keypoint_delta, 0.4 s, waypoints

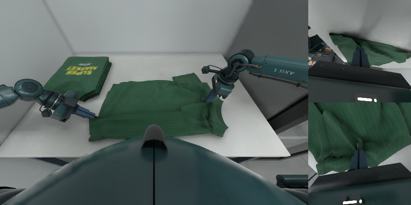R 263 424 353, -13 99 3, 22 1 97, 2. L -273 430 262, 65 76 0, 1 -1 100, 3. Base. Head 0 52. Camera 1279, 0 79 62, 100 0 0

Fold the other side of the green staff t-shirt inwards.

R500500499497500490503500513 L500500500500499496500499505 B500500500 E500500
